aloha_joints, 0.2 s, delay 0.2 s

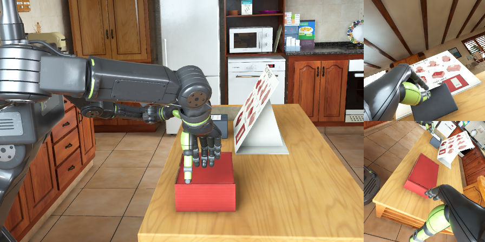R joints 114 56 -123 84 -46 63 118, 497 -290 172, -5 -8 -100, 25 96 -9, 96, tips 15 -12 123, 21 106 124, 4 106 125, -13 107 122, -28 104 102. L joints 14 49 -2 45 -16 63 74, 526 519 78, 78 -46 -42, -45 5 -89, 0, tips 15 -39 125, 16 -55 126, 6 -44 75, -10 -40 66, -21 -39 60. Torso joints 471. Base. Camera 478 -1135 518, 0 96 -27, 100 -1 -4
[0.245, 0.863, -0.029, 0.779, -0.280, 1.104, 1.291, 0.00, 0.015, -0.039, 0.125, 0.016, -0.055, 0.126, 0.006, -0.044, 0.075, -0.010, -0.040, 0.066, -0.021, -0.039, 0.060, 1.986, 0.980, -2.143, 1.468, -0.810, 1.092, 2.059, 1.00, 0.015, -0.012, 0.123, 0.021, 0.106, 0.124, 0.004, 0.106, 0.125, -0.013, 0.107, 0.122, -0.028, 0.104, 0.102, 0.471, 0.000, 0.000, 0.000]

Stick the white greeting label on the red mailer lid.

[0.247, 0.862, -0.030, 0.776, -0.281, 1.105, 1.290, 0.00, 0.016, -0.051, 0.120, 0.019, -0.037, 0.120, 0.006, -0.044, 0.072, -0.010, -0.040, 0.063, -0.021, -0.039, 0.057, 1.986, 0.980, -2.143, 1.468, -0.810, 1.092, 2.059, 0.99, 0.015, -0.012, 0.123, 0.021, 0.105, 0.124, 0.004, 0.106, 0.125, -0.013, 0.106, 0.122, -0.028, 0.104, 0.103, 0.471, 0.000, 0.000, 0.000]
